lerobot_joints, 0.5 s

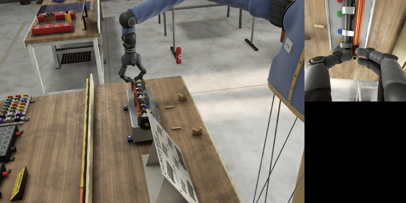R joints 98 65 -112 89 -76 3 114, 741 -612 177, 0 0 -100, 100 1 0, 10, tips 0 -19 159, 15 9 158, -15 17 162. Torso joints 833. Base. Camera 873 1090 1081, -12 -84 -52, -98 17 -5
{"j1.pos": 98.4, "j2.pos": 64.8, "j3.pos": -111.9, "j4.pos": 89.4, "j5.pos": -75.7, "j6.pos": 3.0, "j7.pos": 113.8, "grip.pos": 6, "thumb_x.pos": 0.0, "thumb_y.pos": -19.2, "thumb_z.pos": 158.7, "index_x.pos": 15.2, "index_y.pos": 8.9, "index_z.pos": 157.7, "middle_x.pos": -15.2, "middle_y.pos": 17.2, "middle_z.pos": 161.7, "t1.pos": 832.8, "forward.pos": 0.0, "left.pos": 0.0, "turn_left.pos": 0.0}

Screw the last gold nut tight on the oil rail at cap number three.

{"j1.pos": 101.0, "j2.pos": 65.0, "j3.pos": -116.1, "j4.pos": 90.0, "j5.pos": -73.7, "j6.pos": 4.2, "j7.pos": 59.0, "grip.pos": 7, "thumb_x.pos": 0.0, "thumb_y.pos": -18.3, "thumb_z.pos": 158.7, "index_x.pos": 15.2, "index_y.pos": 16.1, "index_z.pos": 159.9, "middle_x.pos": -15.2, "middle_y.pos": 17.1, "middle_z.pos": 160.8, "t1.pos": 835.8, "forward.pos": -0.1, "left.pos": 0.0, "turn_left.pos": 0.0}
